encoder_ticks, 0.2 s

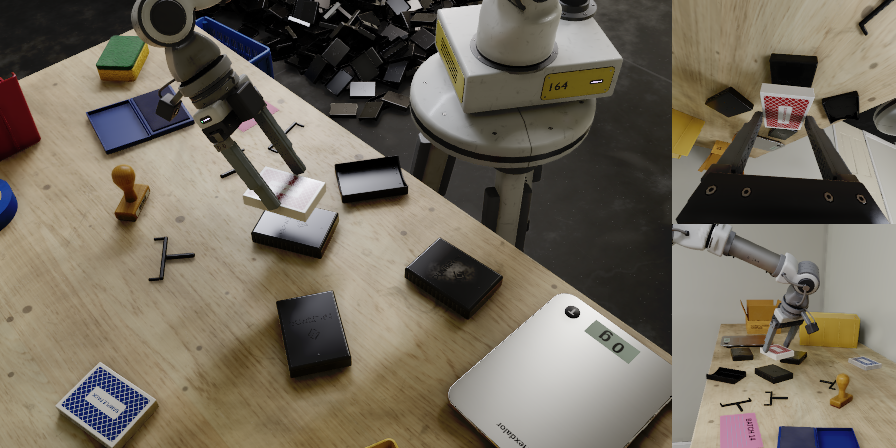R joints 73 45 17 69 20 82 -124, 370 -425 96, 34 46 -82, -85 53 -6, 62. Torso joints 245. Camera 1030 -426 725, -67 7 -74, 14 99 -4
2877,2555,2238,2836,2279,2985,637,62,245

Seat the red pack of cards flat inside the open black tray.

2888,2525,2257,2896,2246,3006,544,58,245
